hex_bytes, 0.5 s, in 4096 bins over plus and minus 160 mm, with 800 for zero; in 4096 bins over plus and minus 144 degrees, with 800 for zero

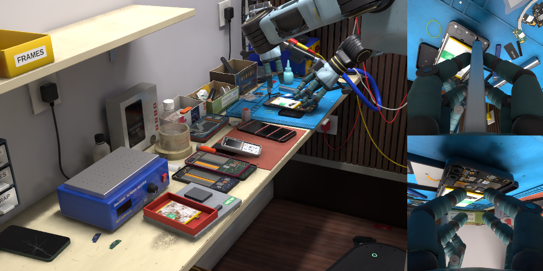R 273 601 1542, -71 70 6, -7 2 -100, 20, tips 19 -18 131, 19 18 131, -19 18 131, -19 -18 131. L 202 565 1615, 20 98 -3, 2 2 100, 7, tips 19 13 131, 19 -10 131, -19 -4 129, -19 6 130. Base. Camera 645, -2 42 91, 100 5 0

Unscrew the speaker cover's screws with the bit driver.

800800800800800800C788008008008008008008008008008008008008648DA7D77537EC4B6FFF800800800800800800800800800800800800800800800
